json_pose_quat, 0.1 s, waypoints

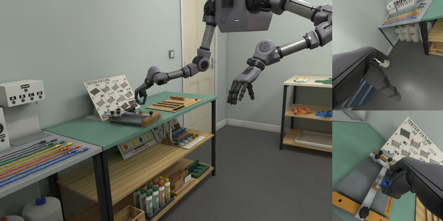R 493 -402 133, 0 0 -100, 63 -77 0, 19, tips 15 30 124, 22 64 125, 5 64 125, -12 43 56, -28 40 51. L 321 390 278, 0 0 -100, -100 0 0, 96, tips 15 12 123, 26 -105 124, 5 -106 125, -16 -106 122, -40 -102 103. Base. Camera 1077 1275 541, -40 -88 -26, -90 42 -4
{"right": {"position": [0.493, -0.402, 0.133], "rotation": [0.001, 0.942, 0.336, -0.001], "gripper": 0.019, "thumb": [0.015, 0.030, 0.124], "index": [0.022, 0.064, 0.125], "middle": [0.005, 0.064, 0.125], "ring": [-0.012, 0.043, 0.056], "little": [-0.028, 0.040, 0.051]}, "left": {"position": [0.321, 0.390, 0.278], "rotation": [0.000, 0.707, -0.707, 0.001], "gripper": 0.096, "thumb": [0.015, 0.012, 0.123], "index": [0.026, -0.105, 0.124], "middle": [0.005, -0.106, 0.125], "ring": [-0.016, -0.106, 0.122], "little": [-0.040, -0.102, 0.103]}, "base": [0.000, 0.000, 0.000]}

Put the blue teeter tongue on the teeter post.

{"right": {"position": [0.493, -0.402, 0.131], "rotation": [0.000, 0.942, 0.336, 0.000], "gripper": 0.004, "thumb": [0.017, 0.049, 0.117], "index": [0.021, 0.054, 0.122], "middle": [0.005, 0.056, 0.121], "ring": [-0.012, 0.042, 0.056], "little": [-0.027, 0.039, 0.051]}, "base": [-0.001, -0.001, -0.002]}
